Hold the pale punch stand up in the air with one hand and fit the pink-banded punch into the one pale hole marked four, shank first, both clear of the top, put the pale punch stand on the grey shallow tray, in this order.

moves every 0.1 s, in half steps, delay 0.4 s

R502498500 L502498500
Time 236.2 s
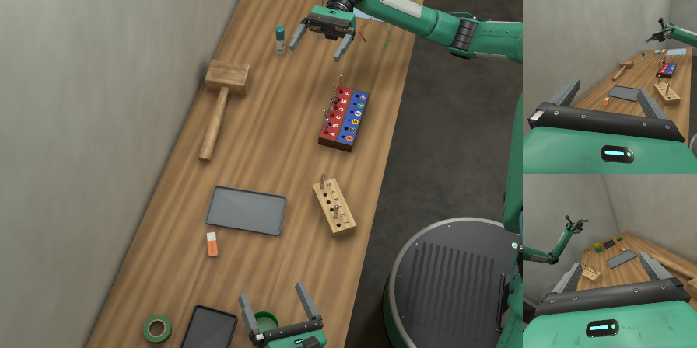C560 R518769493453507412413516547110e627806536 L492764343464507593587538531110e592807278

hold
L504498504498500504500
L503498508495502508500
L503498512495504512500
L505498516493504515500
L504498520488506519500e490494499
L506498525486506523500e486490497
L506498529485508529500e484492499
L507500533483510533500e482496502
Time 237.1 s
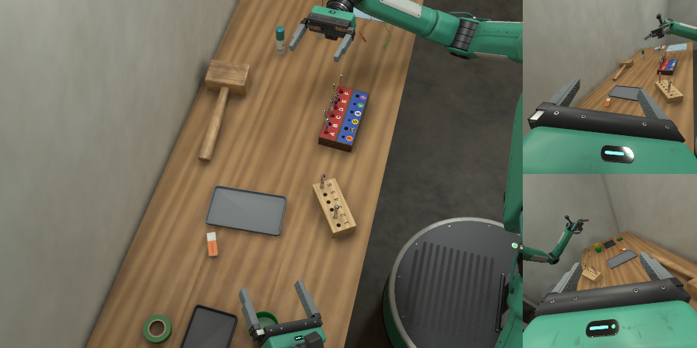C560 R518769493453507412413516547110e627806536 L493764346466508594584548526110e591807279

L509498537481512536500e480494502
L511498541480514542500e478492504
L513500541478514546500e478492504
L512500543476516550500e476490504
L514502545475518552500e474488504
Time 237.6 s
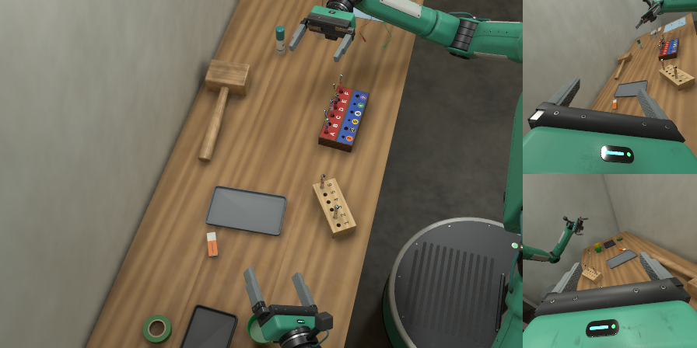C560 R518769493453507412413516547110e627806536 L494764354470513595569571512110e586805279

L516502548475520556500e472488504
L518502550475522560500e472488504
L520502550475524562500e472486504
L522504550474528566500e469484505
L522506548474530570500e469484505
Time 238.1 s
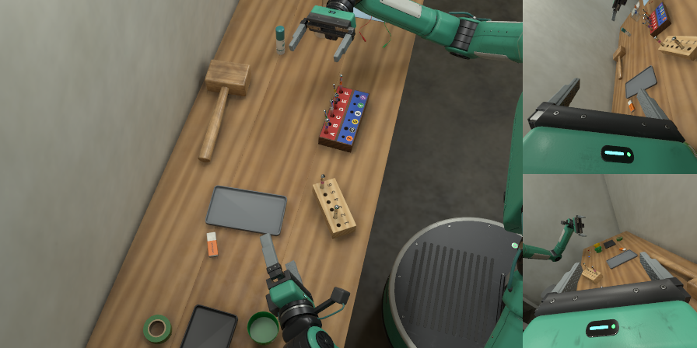C560 R518769493453507412413516547110e627806536 L497765366477522595528595485110e580802279

L524506546474530570500e469482505
L526506546474534572500e470480503
L526508544474536574500e469480505
L528510543475538576500e471480506
L529510541475542578500e470478503
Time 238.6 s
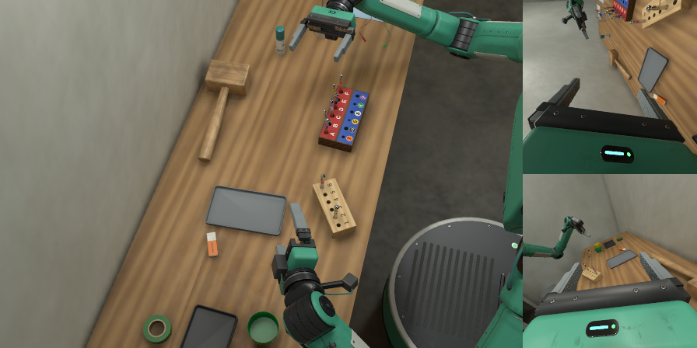C560 R518769493453507412413516547110e627806536 L502767379484533593461585463110e573798280

L529510539475544578500e470476503
L527512534475544576500e471476506
L529514533475546578500e474476504
L530514529477548576500e474476504
L530514527478550574500e474476504
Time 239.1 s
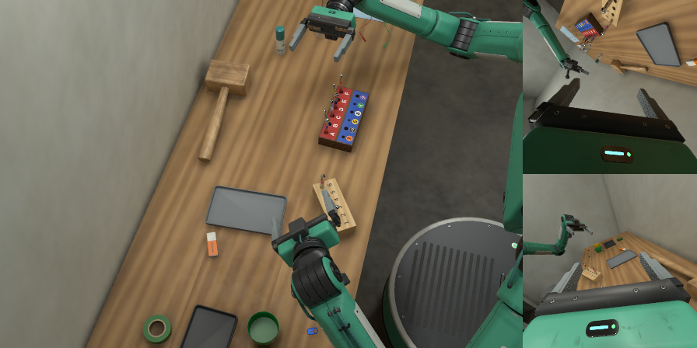C560 R518769493453507412413516547110e627806536 L509770391490546588407527475110e565792281

L528516522478552574500e476474504
L528516521478552572500e478474504
L527516516478552570500e480474502
L525516514478554568500e480474502
L523516510480554565500e482474504
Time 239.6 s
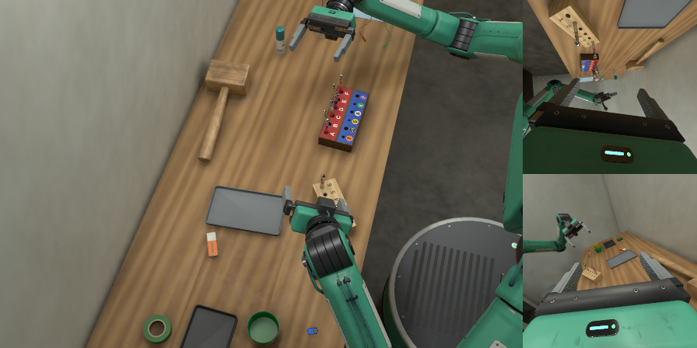C560 R518769493453507412413516547110e627806537 L516774399492558581412457521110e559785281

L523516508481554563500e484476501
L524516506481552561500e486476501
L522516504479552558500e486478503
L520514502479550552500e486478503
L518514502482548549500e488480499
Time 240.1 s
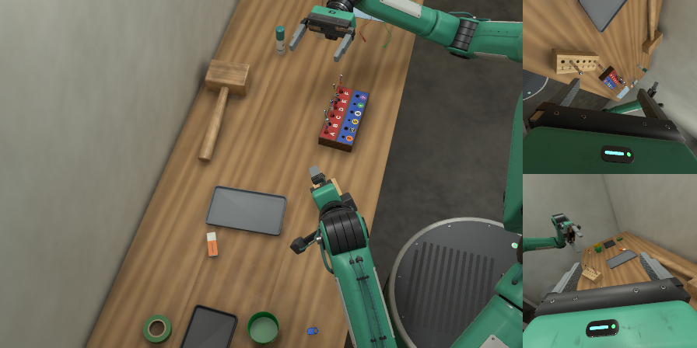C560 R518769493453507412413516547110e627806536 L522779403490568573473428564110e554778281

L516514499484548547500e490480499
L516512497484546545500e492480499
L514510497482544541500e490480501
L514510497483542539500e490482501
L512510497485538535500e492484499
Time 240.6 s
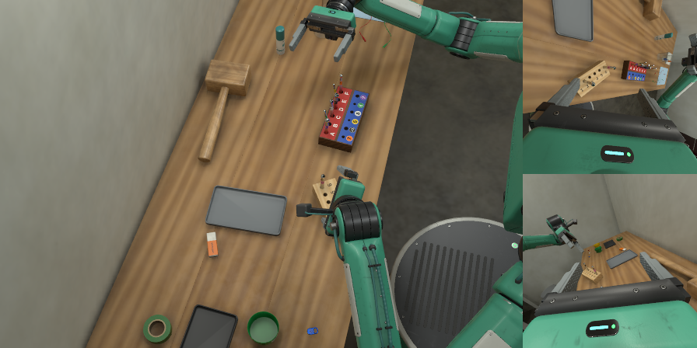C560 R518769493453507412413516547110e627806536 L527784403487575565546447571110e551772281

L512510495487534531500e496486500
L510508495490532527500e498488498
L510506495490528523500e496488502
L508504497490524521500e494490501
L506504497490522517500e496494500
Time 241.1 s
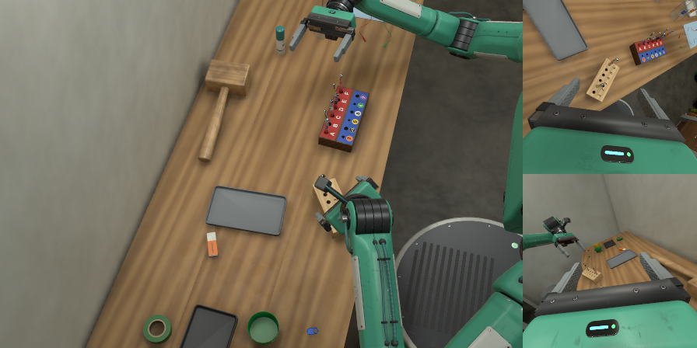C560 R518769493453507412413516547110e627806536 L530787403484579559582478553110e549767281

L506504497493518513500
L506502497495514512500
L504502498495510510500
L502500498497506506500
hold
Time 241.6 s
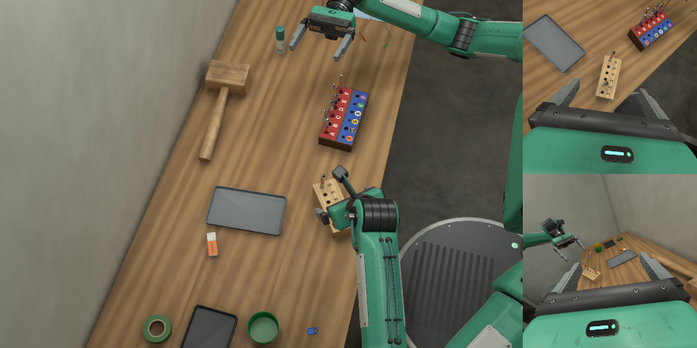C560 R518769493453507412413516547110e627806536 L532789402482581557593495536110e549765280

hold
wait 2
L504498500
hold
hold
L502500500500500500470
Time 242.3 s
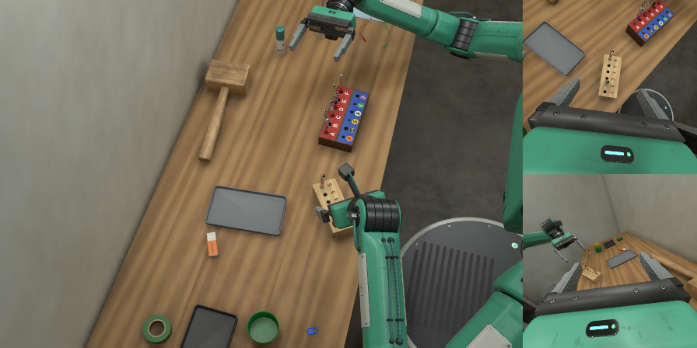C560 R518769493453507412413516547110e627806536 L532789401481581556595500532110e549765280

L502510500
L502526502
L502550504
L503570506
L503582508
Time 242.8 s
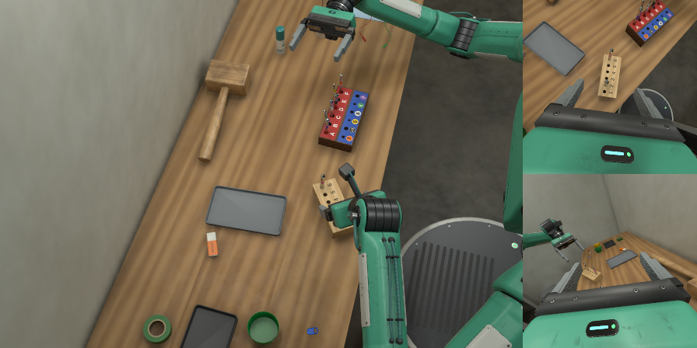C560 R518769493453507412413516547110e627806536 L532790402481581556595500532080e549765280

L501582508
L499578514
L498568518
L496550520
R502498496502500500500 L496532518
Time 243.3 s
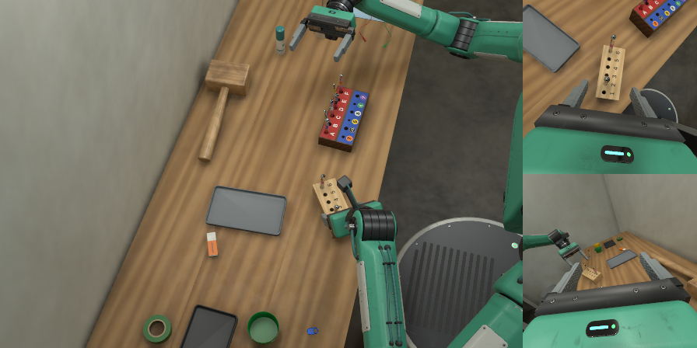C560 R518769493453507412413516547110e627806536 L532809404482581556595500532080e552773281

R497498484508498499500 L497514512
R491498469514494497500 L500504504500500500460
R482496448524492496500 L502500500500500500460
R475498436531490493500 L502500498500500500460
R474498430533490493500 L502498498500500500490
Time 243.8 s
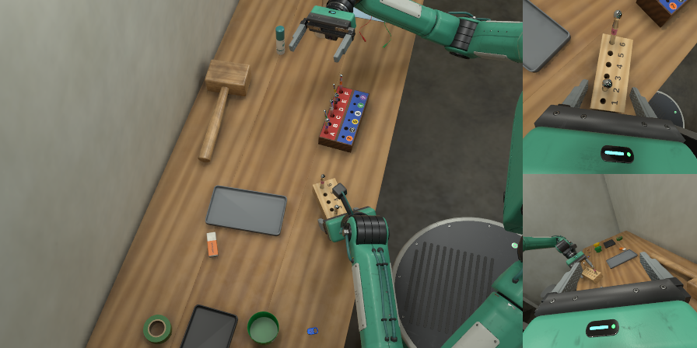C560 R517769492454509412413515547110e626805537 L531821408481581556595500532080e552780285

R476498430535490493500 L502498498500500500490
R476496430535488493500 L502498498500500500490
R476496432535488493460
R474496432535490493460 L502494498
R474496433535490493460 L502484498
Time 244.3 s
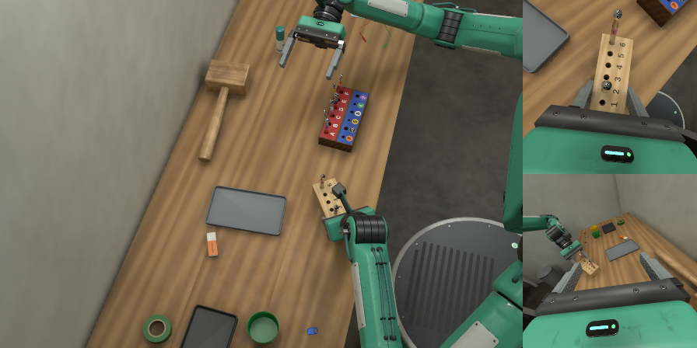C560 R510769473465538415409508541110e611795538 L531822408482581556595500531060e552780286

R476494434535488493460 L502456500
R476494434537488493468 L498428500
R475494436535490493500 L482412500502494502500
R475494436533490493500 L464408501502488502500
R477494440533490495500 L440414503500482500500
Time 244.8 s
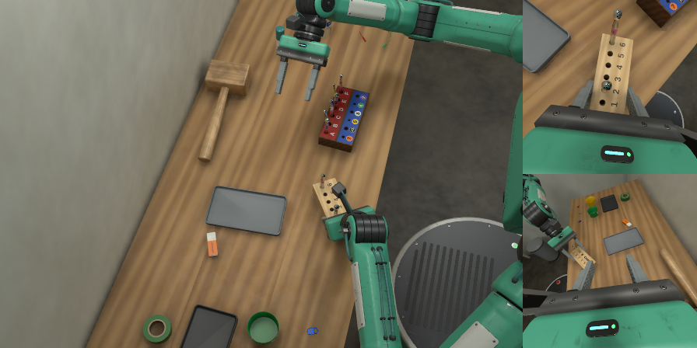C560 R502768455477566429405502532030e589781531 L531816408482581555595500532060e551779286

R479494444531490495500 L419424503500478500500
R482494452527492494500 L413446503502476500500
R484494456524492496500 L417464503502474502500
R490494471516494497500 L446482503500482502500
R497496488 L474492502500492502500
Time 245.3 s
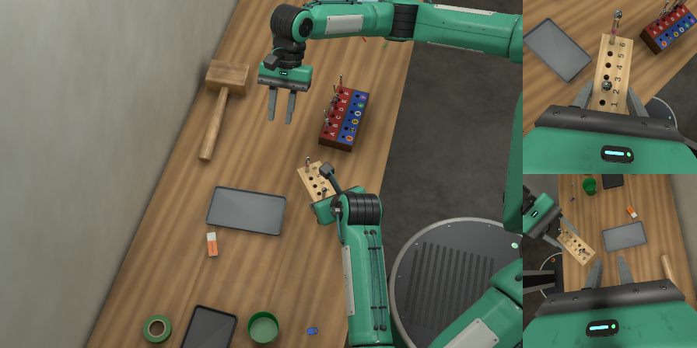C560 R495767438488586450403500523028e571765516 L516794408474581552589500545060e543770289

R502498500502500500500
R504498502 L502496502
hold
hold
hold
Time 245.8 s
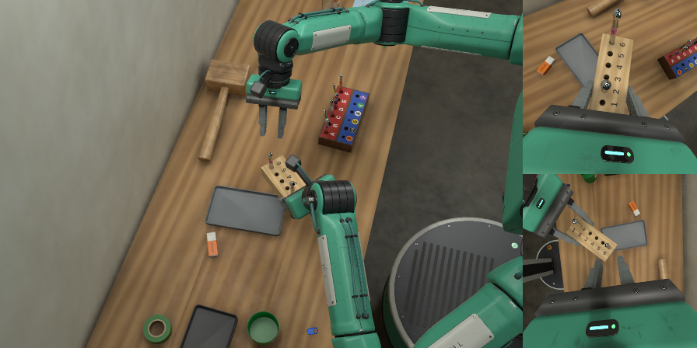C560 R493767433492591459402500520028e564758507 L505792409468581549584500555060e540769293

hold
R506496503 L504496502
hold
L504496502502498502500
R504498502
L502496502502500500500
hold
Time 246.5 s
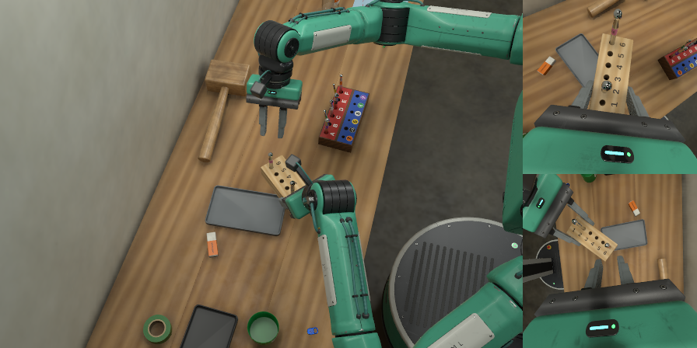C560 R493766433491591459402500520028e564758507 L505792409468581549584500554060e540769293

R502502498
R501512494
R499528484
R498546474498500502500
R497558468
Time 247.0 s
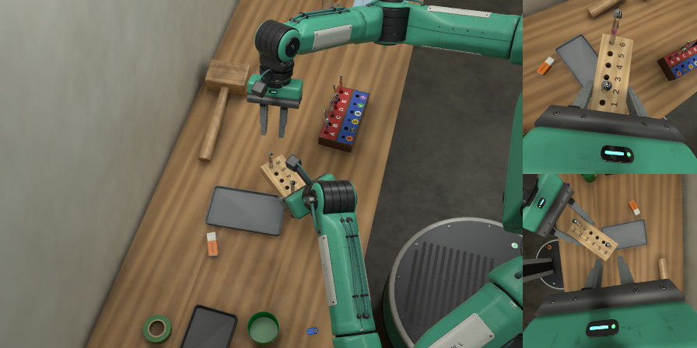C560 R493766433491591459402500520028e564758507 L505792409468581549584500555060e540769293

R497558468
R498544474
R499526486 L504496500
R503510494
hold
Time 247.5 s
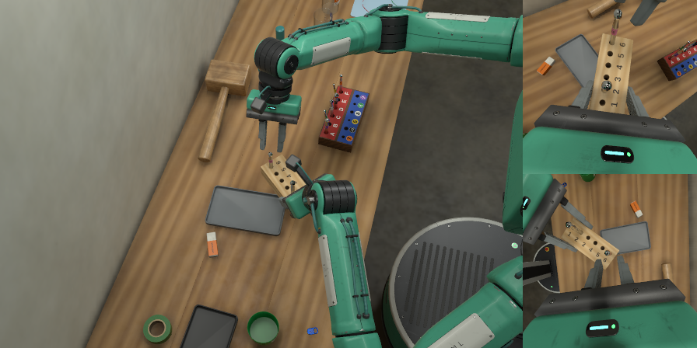C560 R492778427491590458402500520028e564765503 L505792409468581549584500555060e540769293

hold
R502498502500500500472
hold
hold
hold
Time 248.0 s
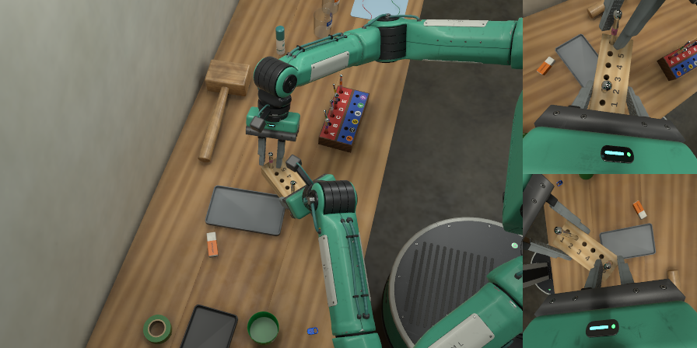C560 R492783424491590458402499520028e565767502 L505792409468581549584500555060e540769293

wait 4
R502496502
R502490502
R502482502e496484502
R502468500
R502458502
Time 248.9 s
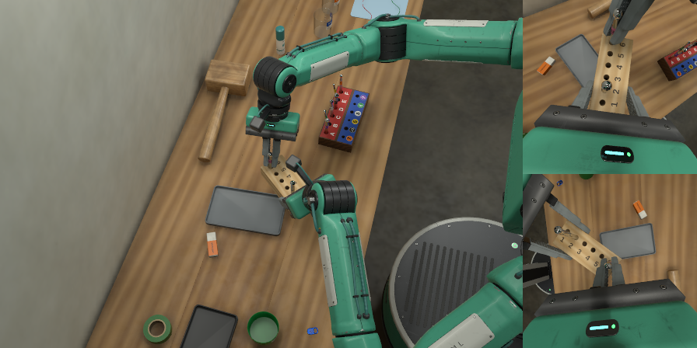C560 R492783424491590458402500520008e564767502 L505792409468581549583500555060e540769293

R504458500
R504464498
R513478487
R520492476
R527500466
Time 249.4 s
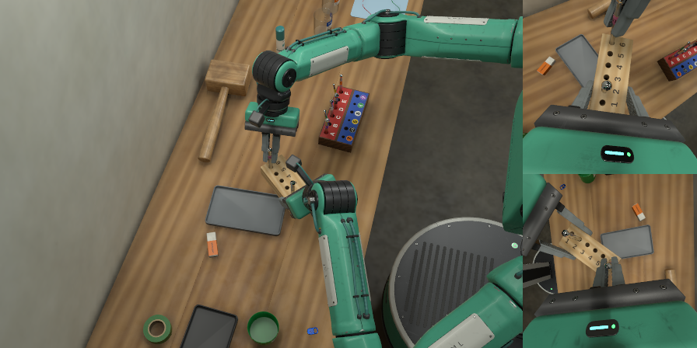C560 R491776424491590458402500520008e563762502 L505792409468581550584500555060e540769293

R527504464
R522504472
R513500485
R506498495
hold
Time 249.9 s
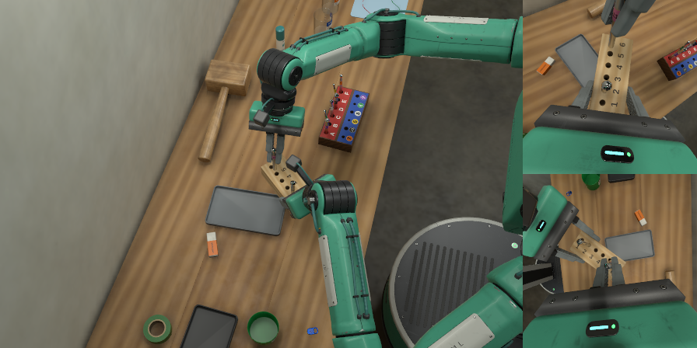C560 R495773418491590458402500520008e562762499 L505792409468581549584500555060e540769293

hold
R504496502
hold
R504502502
R506506503
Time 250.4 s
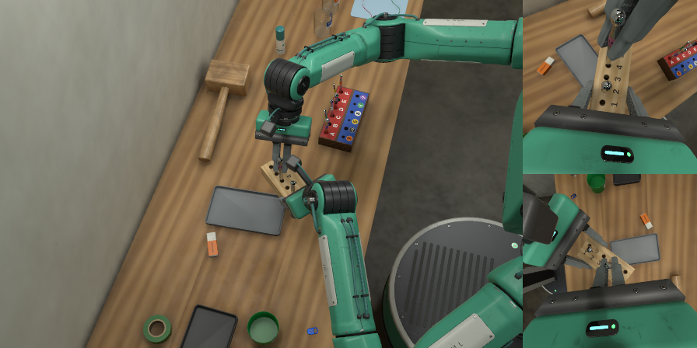C560 R498774414491590458402500520008e562763498 L505792409468581549584500555060e540769293

R506508503
R504508500
R504508500
R504508500
R502508502
R502508502
R504506502
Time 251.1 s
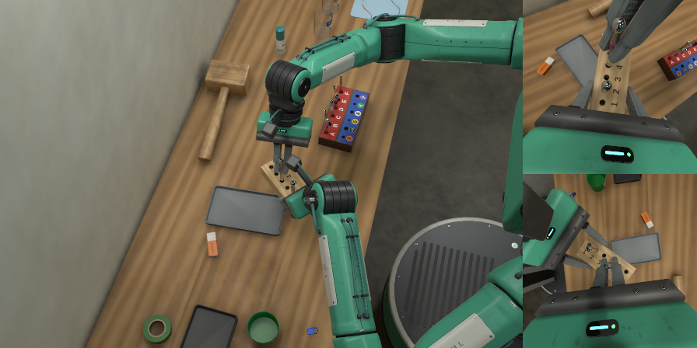C560 R498776414491590458402500520008e563764499 L505792409468581549584500555060e540769293

hold
hold
R502498500
hold
hold
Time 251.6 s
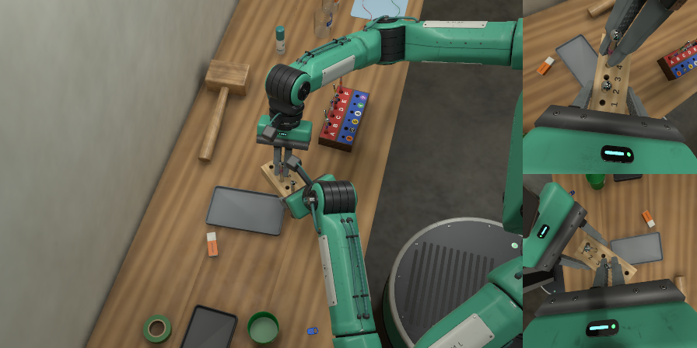C560 R498779415491590458402500520008e563766499 L505792409468581550584500555060e540769293

R504502502
R504508502
R504514502
R502516502
R502514502
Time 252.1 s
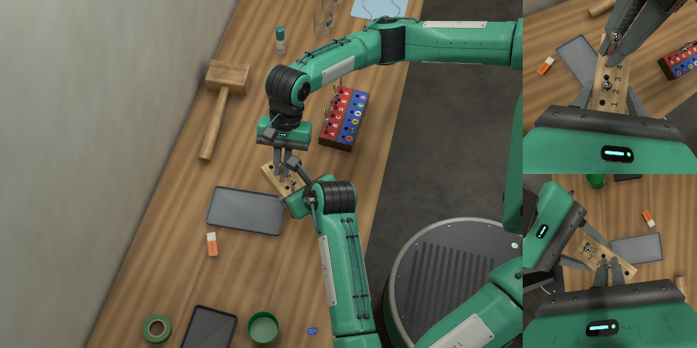C560 R498779414491590458402500520008e563766499 L505792409468581550584500555060e540769293

R504508502
R504504502
R504500500500500500520
hold
hold
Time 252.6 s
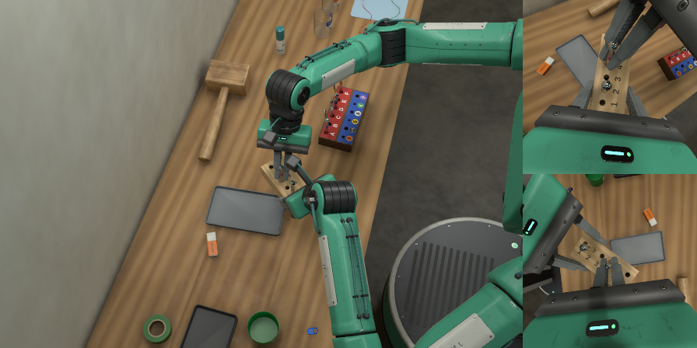C560 R498783415491590458402500520008e564768499 L505792409468581550584500555060e540769293

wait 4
R502496502
R503490506
R507466517
R510442529e496468518
R511430537
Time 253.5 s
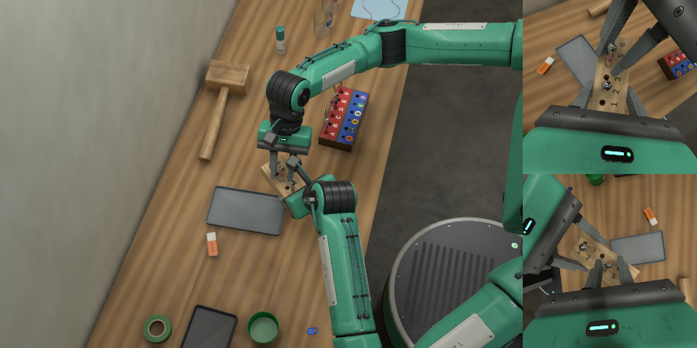C560 R498783415491590458402500520028e564768499 L505792409468581549584500555060e540769293

R512432543 L502496502500498502500
R513454553 L494496503500492502500
R516476570 L485496507500484500500
R521488588 L475496510500474500500
R523490600500500500540 L467496511500468500500
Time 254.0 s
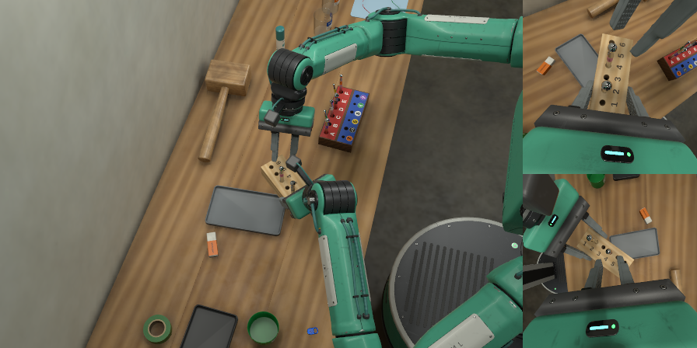C560 R500770422491590458402500520028e564761504 L505792409467581549583500555060e540769293

R525492603502500500540 L465496509502464500500
R524492592502500500540e537494559 L465496509502464502500
R518492570500500498540e530494545 L465502509500462502500
R512494543500500498540e518500524 L465512509500462500500
R506498521500500500521 L465538509500464500500
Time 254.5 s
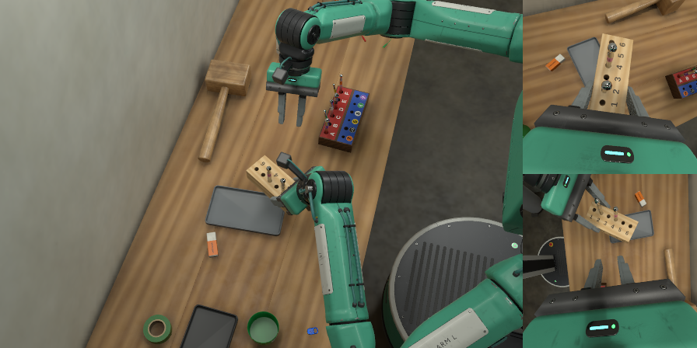C560 R505766448490591459402499521061e572762520 L497792411456581538565499576060e536771300

L465560509500464500500
L469570507502464502500
L471570506502468502500
L482560504500478502500
L492544505500488500500
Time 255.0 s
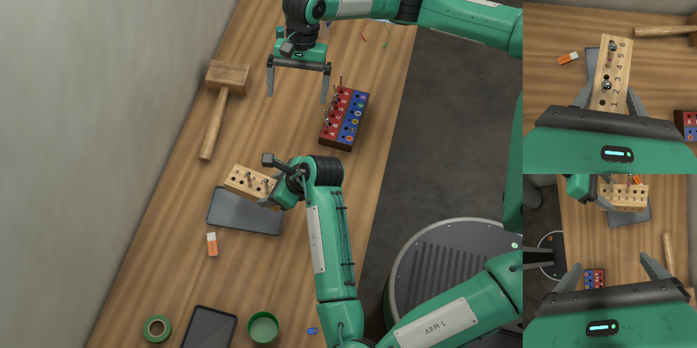C560 R507765456491590458402499521110e577762527 L487800414446581522538499593060e533776312

L498522502500494500500
hold
hold
R502498500
hold
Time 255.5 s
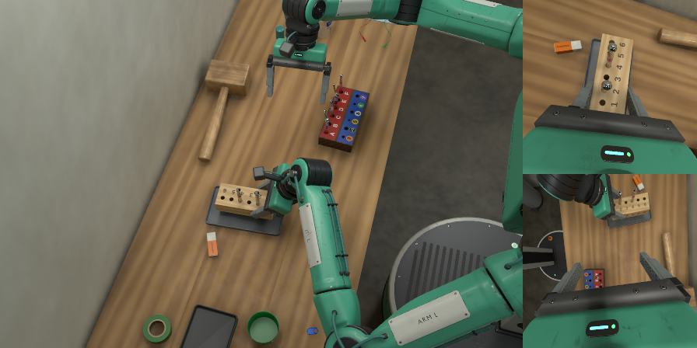C560 R507765456491591458402499521110e577762527 L482814415443581512520499598060e533782318

L502496498500500502500
R502498498
L502496498
hold
R502498500
hold
L502498500
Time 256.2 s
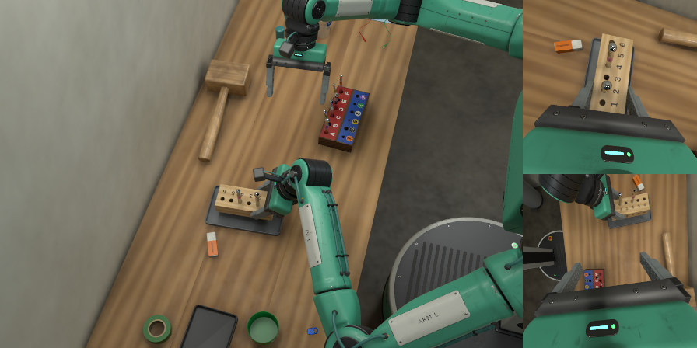C560 R507765456491591458402499521110e577762527 L482814414443581512520500598060e533782318

L502502500
L502510500
L502518500
L502522500
L502520500
L502512500
hold
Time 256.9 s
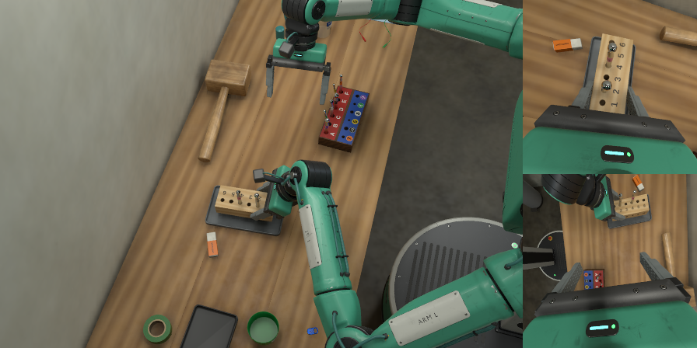C560 R507765456491591458402499521110e577762527 L482818414443581512520500598060e534783318

hold
hold
L502498500500500500520
hold
hold
hold
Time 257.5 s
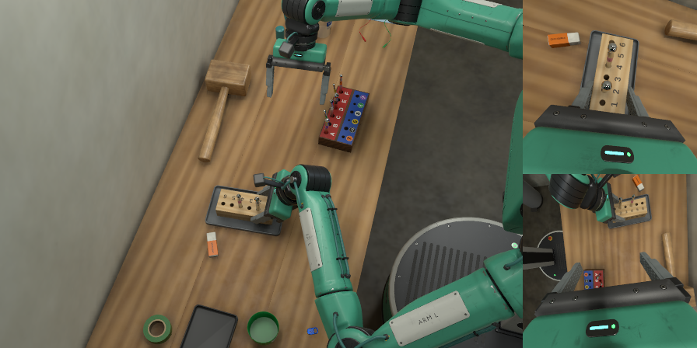C560 R507765456491591458402499521110e577762527 L482821415443581512520500598060e535785318

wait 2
L504496498
L506490499
L514470497
L529444494
L539422491
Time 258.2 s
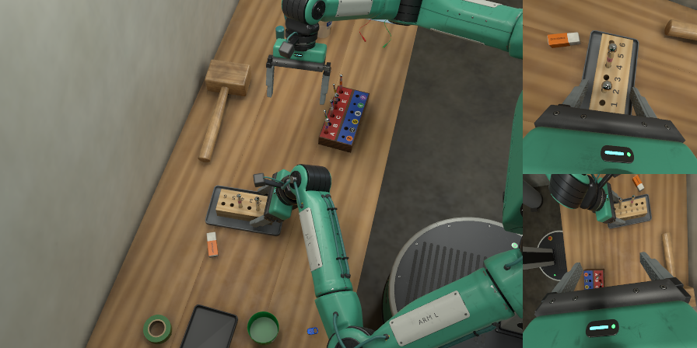C560 R507765456491591458402499521110e577762527 L482821415443581512520499598080e535785318

L543412490
L543410490500500500530
L541414491
L533430493
L520458496
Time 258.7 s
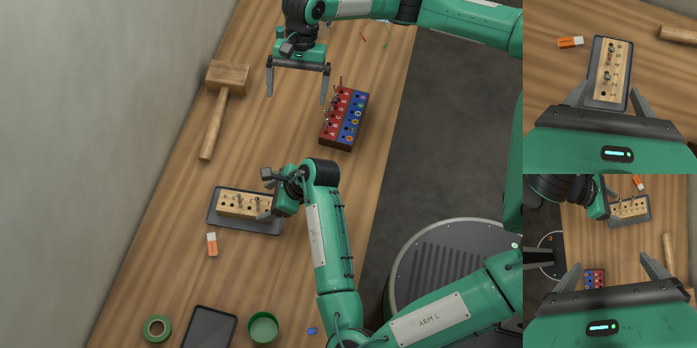C560 R507765456491591458402499521110e577762527 L488808413442581512520499598080e533780316

L510480499
hold
hold
hold
hold
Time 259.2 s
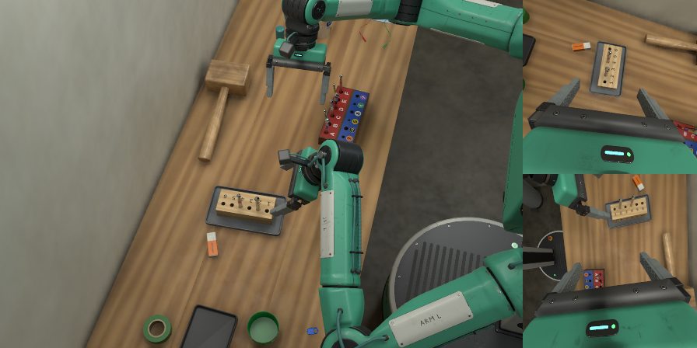C560 R507765456491591458402499521110e577762527 L496791411442581512520499598110e530774316

hold
hold
hold
hold
hold
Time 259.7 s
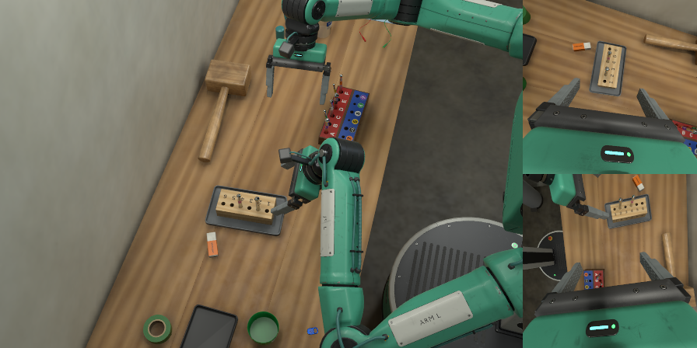C560 R507765456491591458402499521110e577762527 L496790411443581512520499598110e530774316

hold
hold
hold
hold
hold
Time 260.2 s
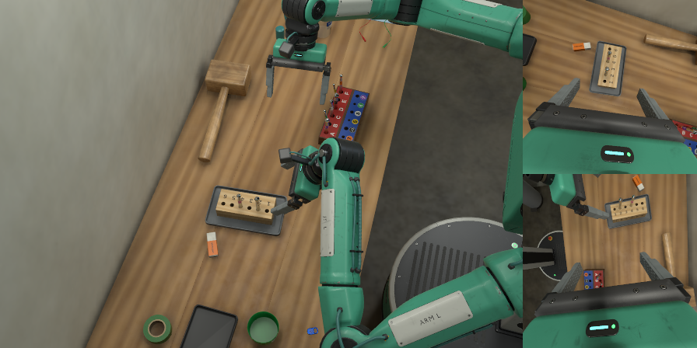C560 R507765456491591458402499521110e577762527 L496790411443581512520499598110e530774316

done
